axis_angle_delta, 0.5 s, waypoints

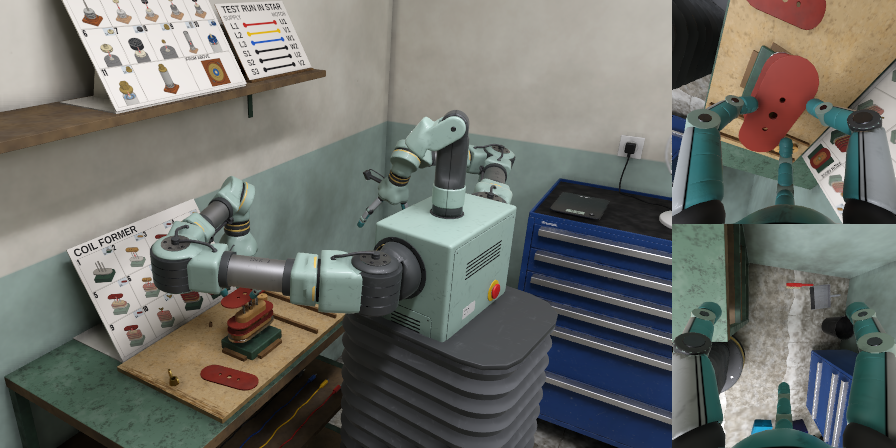R 430 -356 205, 39 -14 -91, -28 -96 2, 142, tips 0 -82 147, 71 41 147, -71 41 147. L 468 180 173, 1 0 -100, 38 93 1, 61, tips 0 37 146, 36 -20 147, -33 -16 146. Camera -520 998 878, 59 -71 -39, -76 -65 1

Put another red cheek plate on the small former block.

right position: 0.0 0.0 0.0; thumb: 0.0 0.0 0.0; index: 0.0 0.0 0.0; middle: 0.0 0.0 0.0
left position: -0.8 -0.9 -0.4; rotation: -0.05 0.81 0.59 0.9; gripper: 4.6; thumb: 0.0 -0.3 -0.1; index: -0.9 0.5 -0.2; middle: 0.6 0.1 -0.1
